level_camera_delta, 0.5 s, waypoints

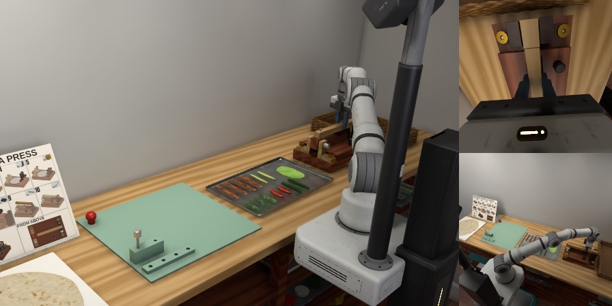R 509 749 2075, 0 100 0, 68 0 -73, 24. Base. Camera 890, 2 40 92, 100 -4 0

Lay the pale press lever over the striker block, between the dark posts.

R500504500500499500512 B500500500
